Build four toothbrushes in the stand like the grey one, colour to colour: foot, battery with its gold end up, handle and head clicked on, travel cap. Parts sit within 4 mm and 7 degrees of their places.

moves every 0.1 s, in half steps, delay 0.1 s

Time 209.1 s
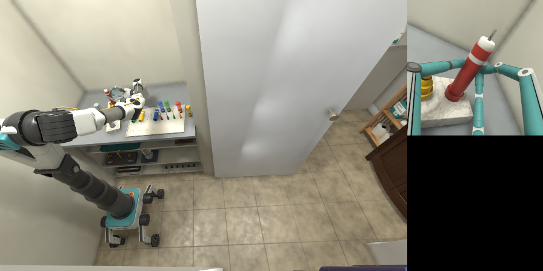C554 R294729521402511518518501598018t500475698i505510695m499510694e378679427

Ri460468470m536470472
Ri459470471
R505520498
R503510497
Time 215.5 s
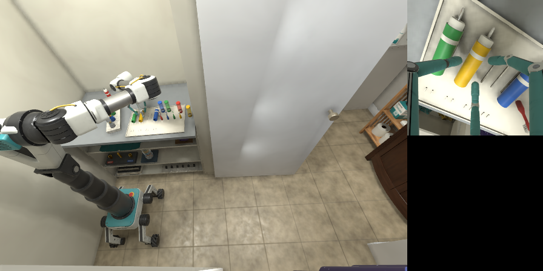C554 R359746480499600491600501502051t500468699i528516699m472516699e416642421

hold
hold
hold
hold
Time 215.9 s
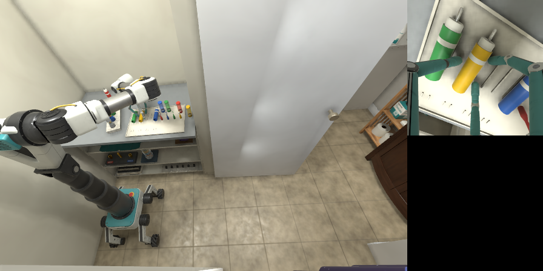C554 R359749480499600491600501502051t500468699i528516699m472516699e416643421

Rt500505500i496497500m504497500
Rt500511500i491494500m509495500
Rt500511498i486492497m513492497
Rt500527490i467481486m533481486
Rt500543481i452470472m549470472
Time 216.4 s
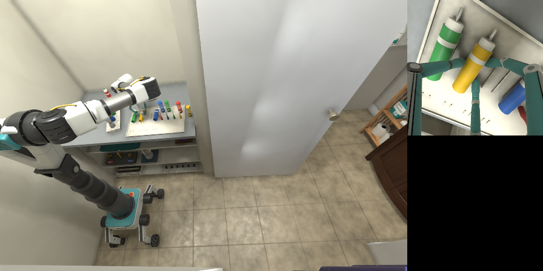C554 R359749480499600491600501502029t500475699i514512697m486512697e416643421

Rt500547477i456468471m544468472
Rt500548477i471468479m527469481
Rt500541482i475469482m521469484
Rt500540483i477469483m519468486
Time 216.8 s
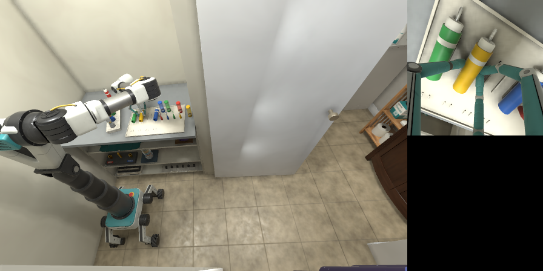C554 R359749480499600491600501502019t500476698i505511694m497511693e416643421

Rt500540483i479469484m517469486
Rt500540483i481470485m515469487
Rt500542483i481469485m515469487
R499492498t500544481i479468483m517467486
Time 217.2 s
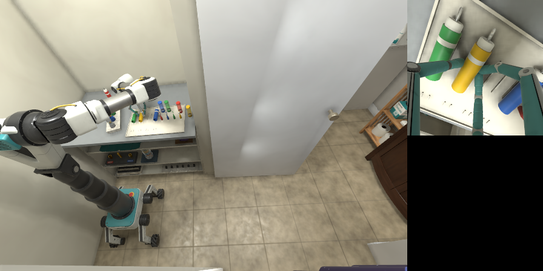C554 R359749480499600491600501502018t500474698i506509694m497509693e416643421

R497470499501498502500t500547479i478467482m517466485
R494442501501494506500e515472494
R483416505502480519500t500547479i480467483m514466485e526462484
R470400511502466534500i482467484m513466486e530464478
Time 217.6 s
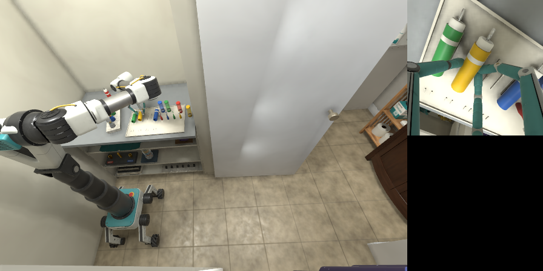C554 R359744480498600492600503504018t500473698i505508694m497508693e417642421

R460396518507452550500i484467485m512466487e534468472
R451400522510446557500t500549478i483466483m513466486
R445412524516442561500t500550478i482466483m514466486
R439422525521442563500
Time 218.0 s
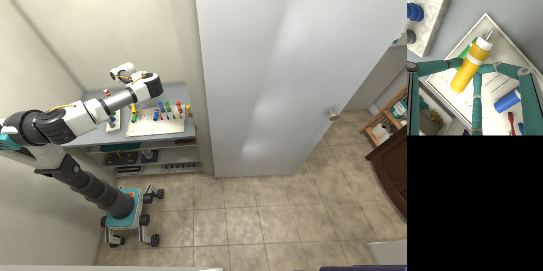C554 R349726484470595492589531534017t500471698i506506694m497507693e422636416

R438432528528444562500t500551477m513467486
R435440526532448562500
R433448527536450563500
R432456528541454563500
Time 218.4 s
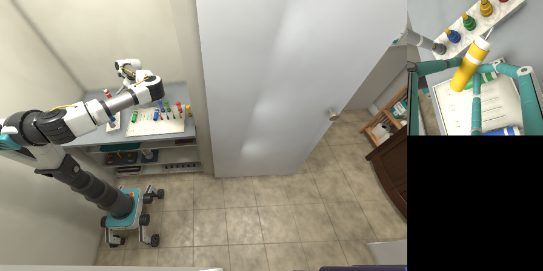C554 R337715489441580493559549564017t500470698i505505694m496506693e423639414

R428462530545456563500
R422466532550460563500
R416474533553464562500
R411480535558470562500e453578517
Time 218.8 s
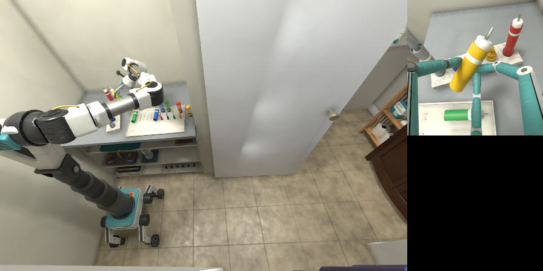C554 R325708494420560494528545585017t500470698i505505694m496506693e421646415

R403494538560476561500t500553476i482468484m512468487
R398508541560480561500
R395538540557484554500
R401564537549490546500
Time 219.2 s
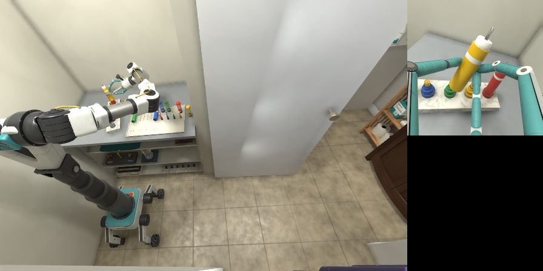C554 R309706501405531497503520598017t500470698i505505694m496505693e411660419

R425576524533496531500
R453570512
R477546503
R491522500
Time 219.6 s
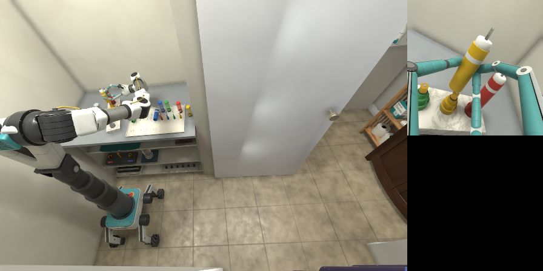C554 R297718506401514498498502600017t500470698i505505694m496505693e391676423

hold
hold
hold
R499504503504500498500
R499510507504500500500
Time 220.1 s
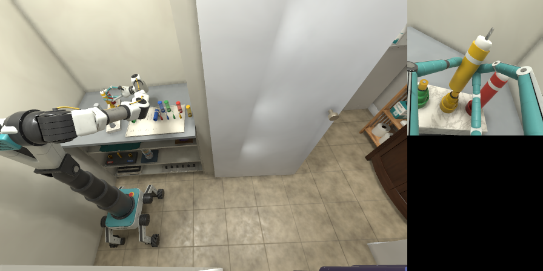C554 R297719506401515498498501600017t500470698i505505694m496505693e391676423

R499520507504500500500i483469485m512469488
R496524502e475502513
R499526498e478500510
R498524496e480500509
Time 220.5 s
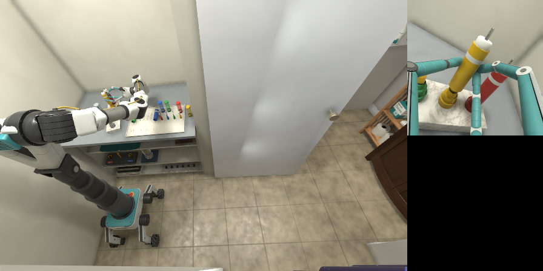C554 R297722507401514498498500600017t500470698i505505695m496505694e388677425

R498520496
R497518497
hold
hold
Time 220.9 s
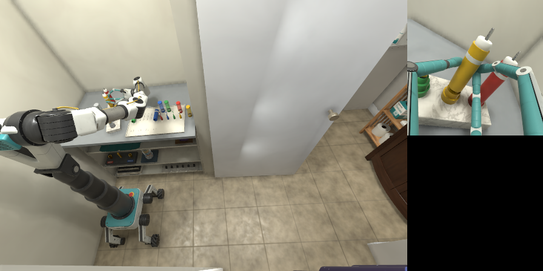C554 R297726507401514498498500600017t500470698i505505695m496505694e385677425

hold
hold
R501506497
R501516497
R501522497
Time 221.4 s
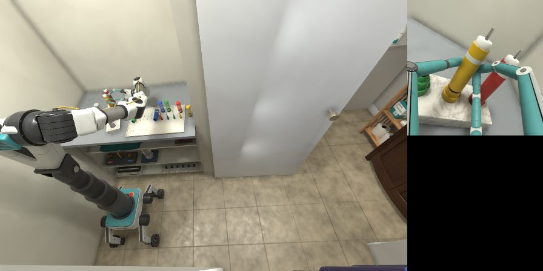C554 R297728507401515499498499600017t500470698i505505695m496505694e383677426

R501522497
R505528496
R505534498
Rt500552479i462478473m533478476
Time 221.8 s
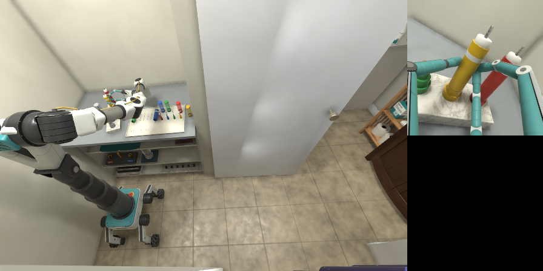C554 R297729507401513498498500600017t500468698i508503695m499504693e380677427

hold
R503518497
R501506497
R499498498
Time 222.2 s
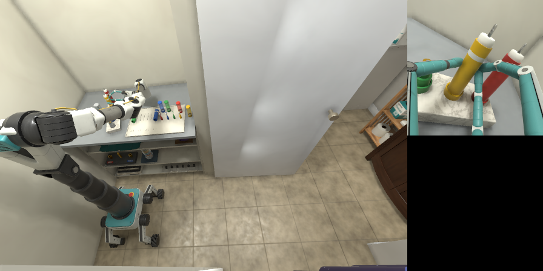C554 R297730507401513498498501600018t500471697i507506695m501507692e378677428

R497492497
R497492497
hold
hold
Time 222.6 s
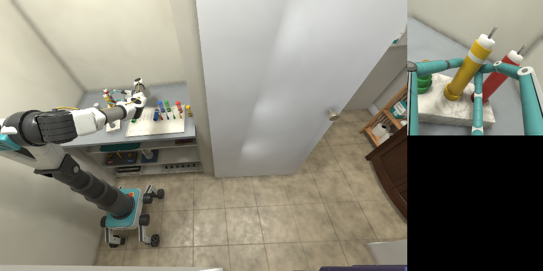C554 R297729507401514498498500600017t500472697i506508695m499508693e382678426

Rt500548481i463473473
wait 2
Rt500525493i480485489m517486490
R499496498t500501500i500500501m500500501
Rt500499500i501500500
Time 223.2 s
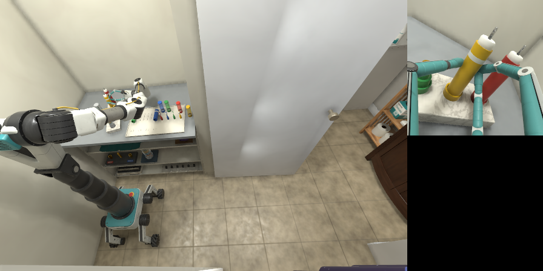C554 R297729507401515498498500600018t500472697i506508695m498508693e382678426

Rt500499500i501500500m499500500
Rt500499499i501500499m499500499
Rt500499499i501500499m498501499
Rt500494501i511504502m488504503
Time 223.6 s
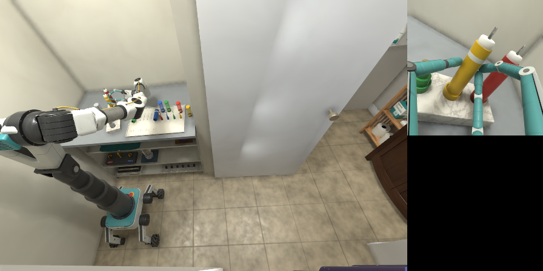C554 R297729507401515499498500600023t500468697i508510695m497509694e382678426

Rt500491502i518507503m481506504
Rt500493502i516506503m481506504
Rt500499501i509503502m488503503
Rt500503501m494502502
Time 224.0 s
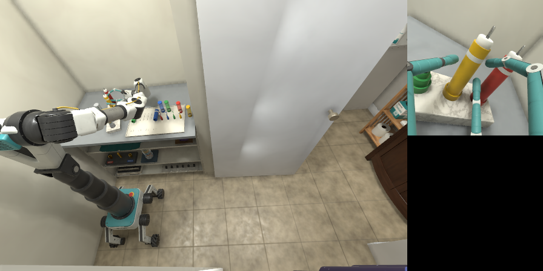C554 R297729507401515499498500600053t500460699i525516698m477515698e382678426

Rt500504501
Rt500504500i501500500m498500500
Rt500504500
Rt500504500m499500500
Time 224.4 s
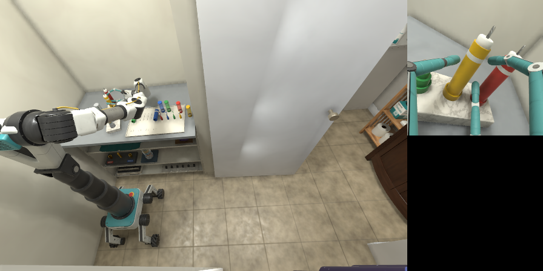C554 R297729507401515498498500600053t500464700i527516699m473516699e382678426

Rt500502500
hold
hold
R527492497
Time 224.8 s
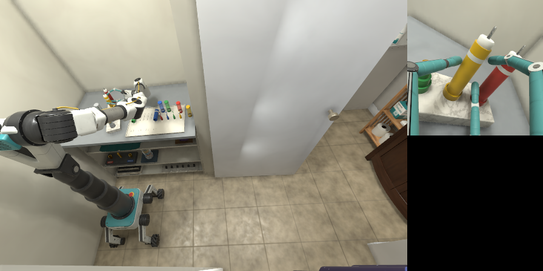C554 R297729507401515498498500600052t500467699i528516699m472516699e382678426

R556486497499500498500
R579474496493492490500e528464509
R584464491486486478500e536444521
R579454485472484462500
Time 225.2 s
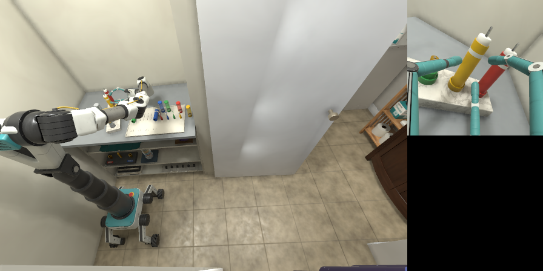C554 R307726506402519495495503600052t500467699i528516699m472516699e387674426

R573454477459486448500
R565456469453494438500
R557462466452502431500
R549470463455512428500
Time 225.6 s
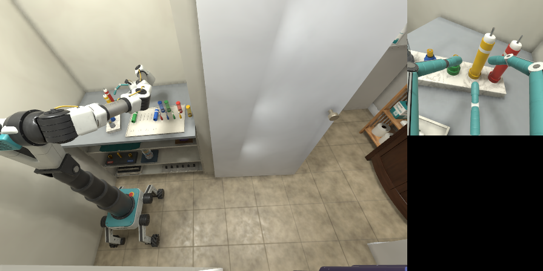C554 R320721502413545482495528596052t500467699i528516699m472516699e399661428

R544474461459522426500e559414496
R540480456463530427500
R535484456468538429500
R533490455472544432500
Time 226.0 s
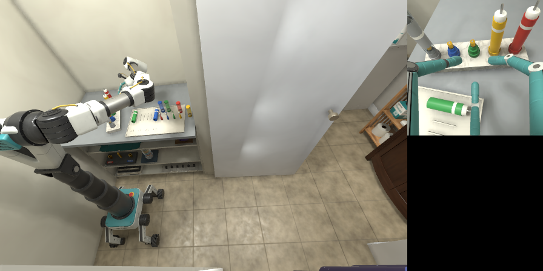C554 R328720495435573480524545586052t500467699i528516699m472516699e409647426

R531492456477548434500
R528498455479554437500
R528502455482558440500
R526510456486564443500
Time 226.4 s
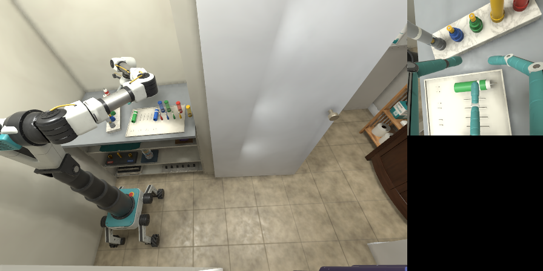C554 R335721489460590485562540567052t500467699i528516699m472516699e414638424

R527516457488566444500e506470499
R525524458490570448500e500474504
R524530461493570450500e494488507
R520540467496570456500e489502509
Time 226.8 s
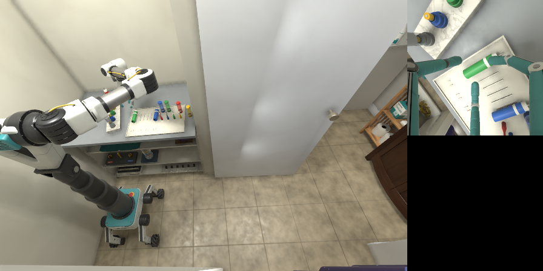C554 R341725482484598489592519535052t500467699i528516699m472516699e415634424

R517548475498564461500e480512515
R512554484500550471500
R509552490500532480500
R505536496
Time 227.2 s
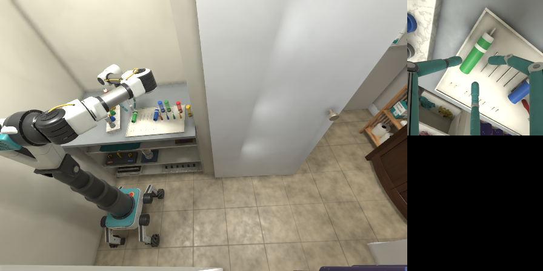C554 R345734479499600491600502505052t500467699i528516699m472516699e412636426

R501518497
hold
hold
hold
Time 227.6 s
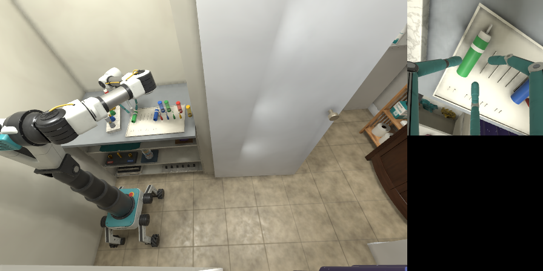C554 R346736479500600491600500503052t500467699i528516699m472516699e411638427

R497516499
R496534500503502501500
R496552500
R496556500
R497550497
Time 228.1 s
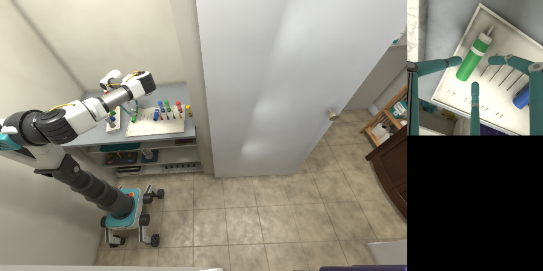C554 R345742479500600491600500502052t500467699i528516699m472516699e410641427

R497538499
R499522498
hold
hold
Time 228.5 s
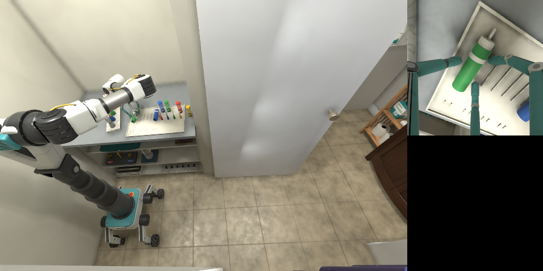C554 R345749479500600492600500502052t500467699i528516699m472516699e409644427

hold
hold
Rt500505500i496497500m504497500
Rt500511500i491495500m509495500
Rt500506499i493496499m507496499
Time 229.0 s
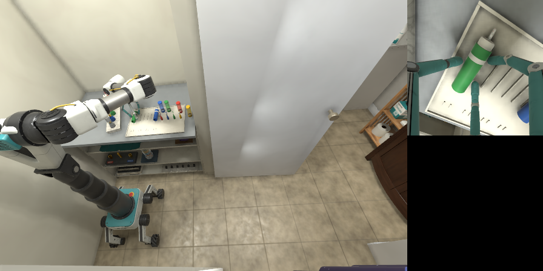C554 R345749479500600492600500502046t500471699i526515699m474515699e409644427

Rt500519494i475486491m525486491
Rt500536485i457474478m543474478
Rt500547478i451468469m549468469
Rt500548477i466469477m533469478
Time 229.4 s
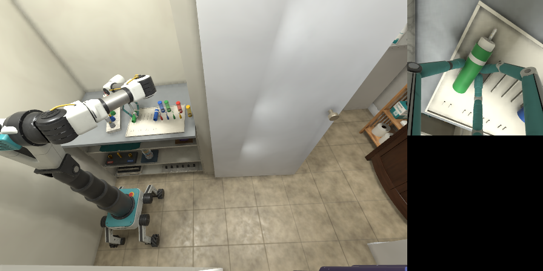C554 R345749479500600492600500502020t500475698i505511694m496511693e409644427

Rt500542481i474469481m523469483
Rt500540483i477469483m519469486
Rt500539483i479469484m517469486
Rt500540483i480469484m516469487
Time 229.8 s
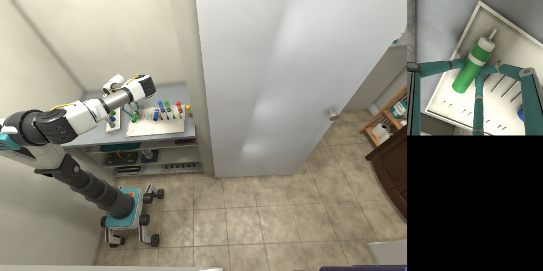C554 R345749479500600492600500502019t500474698i505510694m497510693e409644427

Rt500542482i480469484m515469487
R497492497t500549478i476467481m519467484
R497468497499496503500t500548478i477467481m518466484e508480499
R497438497500490509500t500548479m517466485
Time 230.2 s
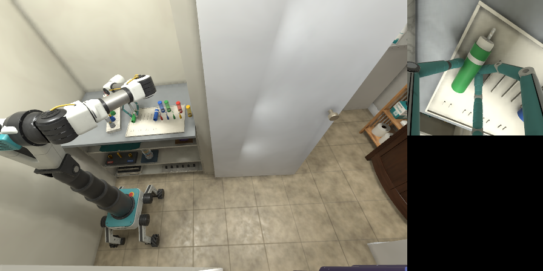C554 R345748479500600492600501502018t500473698i505508694m497509693e409644427

R493408499499476522500t500548479i479467482m515466485
R489392500497460538500i480467483m514465486
R485388505501446552500t500549478i481466483m513465486
R478394510504440559500
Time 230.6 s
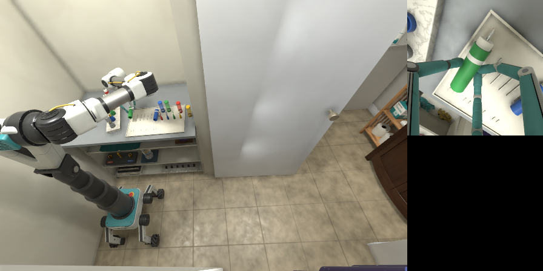C554 R343732480484598490596518521017t500471698i505507694m496507693e416637423

R473404514508440562500
R468414516512440562500i483467483m513468486
R464422518517442563500e513504485
R461430520524444564500
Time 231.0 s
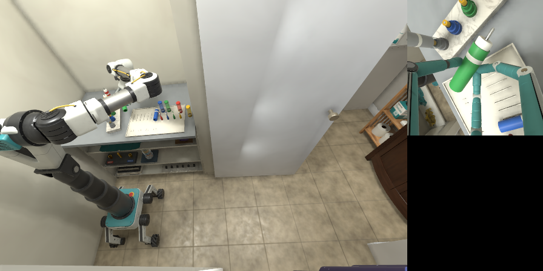C554 R337717482455588485572546552017t500470698i505505694m496506693e420637418

R457436521528448564500
R451442522533452564500
R444450522535454565500
R438458523540458565500
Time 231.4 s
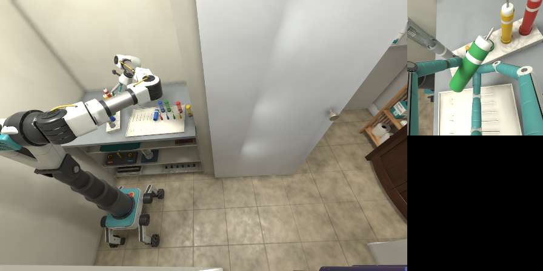C554 R328706486431570482535554577017t500470698i505505694m496506693e420641418

R431468522543462566500t500552477i483468484m512468487
R421480520547466567500
R414500514550472568500
R412524508551476567500e438596512
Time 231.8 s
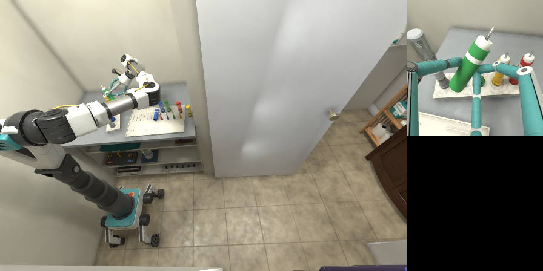C554 R315701490413545481499538592017t500470698i505505694m496506693e413653420

R419556505552482564500e426608506
R431582502551486561500e412612504
R451596498541492548500e414600503
R472590495527496532500e425574503
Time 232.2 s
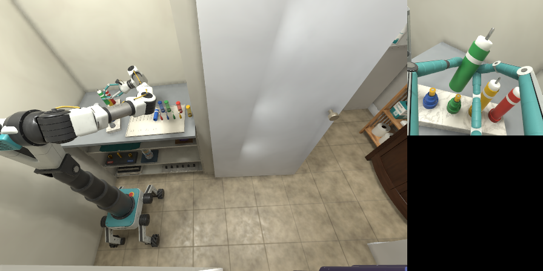C554 R302711491403518481482508598017t500470698i505505694m496506693e400670421

R487560495514500518500e451542502
R493530494t500553476m512469488
R496508495503500501500
R498500496
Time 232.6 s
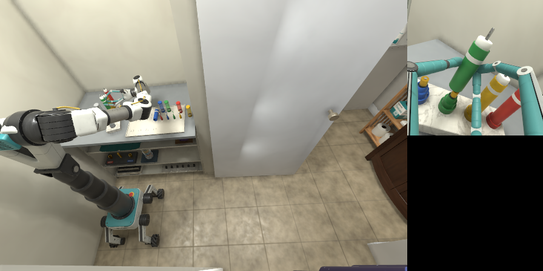C554 R301718490402511482482501598017t500470698i505505694m496506693e395675421

R499498498
hold
R498500501
R495508504503502497500
R496516506
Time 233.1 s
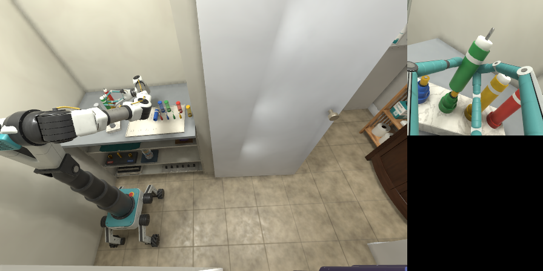C554 R301719491402512482482500598017t500470698i505505694m496506693e394675422

R495524504
R497528499
R497526497
R497522497
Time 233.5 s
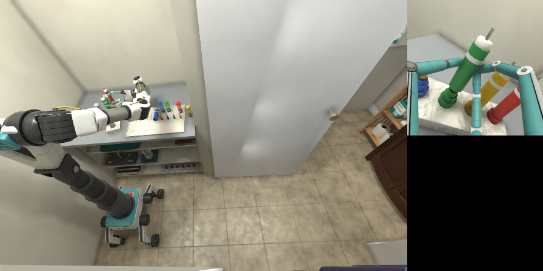C554 R300723492402514483482500598017t500470698i505505694m496506693e392677422

R498518496
R498514496
hold
hold
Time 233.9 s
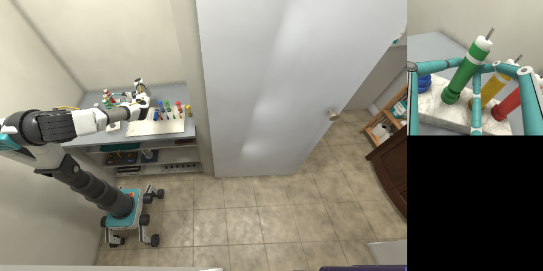C554 R300727492402514483482500598017t500470698i505505694m496506693e390678422

hold
hold
R499506498
R499514498
R501522497
